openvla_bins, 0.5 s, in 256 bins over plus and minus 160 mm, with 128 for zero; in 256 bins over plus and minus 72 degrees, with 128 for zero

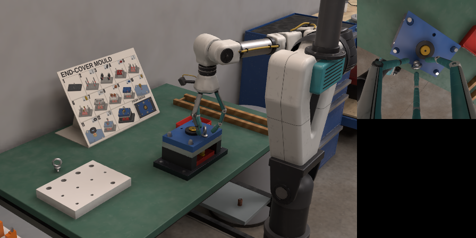R 89 35 1703, -2 91 42, 61 -32 73, 49, tips 0 -30 199, 29 18 200, -25 14 199. Base. Camera 1735, 3 -91 -42

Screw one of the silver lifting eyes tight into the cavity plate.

129 127 128 130 55 94 67 128 128 128 127 128 128 128 128 128 128 128 128
